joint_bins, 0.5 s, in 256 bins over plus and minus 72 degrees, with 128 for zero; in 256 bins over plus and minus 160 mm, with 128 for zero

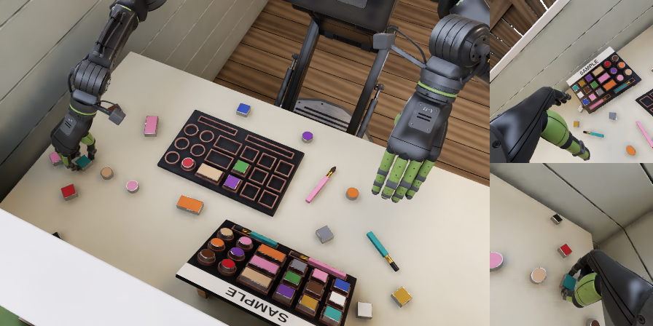R joints 63 42 -61 60 47 -57 36, 661 -387 19, 1 0 -100, 96 -28 1, 15, tips 15 26 125, 15 68 126, 6 43 74, -10 40 66, -21 39 59. L joints 79 47 -44 102 61 -102 39, 529 262 293, 0 0 -100, -100 0 0, 96, tips 15 12 123, 21 -106 124, 4 -106 125, -13 -107 122, -28 -104 102. Torso joints 377. Base. Camera 1008 226 965, -47 -24 -85, -45 89 0

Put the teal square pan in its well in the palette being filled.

130 130 129 136 128 122 130 0 129 134 126 129 122 126 128 128 125 128 128 125 129 128 125 128 128 128 128 128 128 128 255 128 128 128 128 128 128 128 128 128 128 128 128 128 128 128 128 128 128 128
